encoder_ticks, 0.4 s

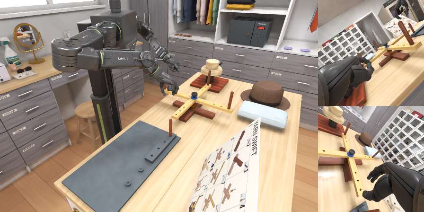R joints 80 96 -97 138 52 -44 43, 394 -303 200, 5 3 -100, 97 24 6, 30, tips 12 18 105, 20 60 105, 5 60 105, -8 34 55, -18 33 50. L joints 3 69 -47 133 -5 -22 63, 377 141 112, 29 -35 -89, -75 49 -44, 0, tips 28 -66 79, 24 -92 102, 4 -33 54, -8 -32 49, -18 -32 46. Torso joints 839. Base. Camera 499 -1090 629, -16 83 -54, 98 18 -1
2963,3140,945,3620,2645,1545,2532,30,12,18,105,20,60,105,5,60,105,-8,34,55,-18,33,50,2078,2832,1518,3566,1989,1798,2763,0,28,-66,79,24,-92,102,4,-33,54,-8,-32,49,-18,-32,46,839,0,0,2048

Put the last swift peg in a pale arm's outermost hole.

2940,3145,919,3560,2502,1493,2758,30,12,18,105,20,60,105,5,61,105,-8,33,55,-18,33,49,2078,2831,1518,3566,1989,1798,2763,0,28,-66,79,24,-93,102,4,-33,54,-8,-32,50,-18,-32,46,839,0,0,2048
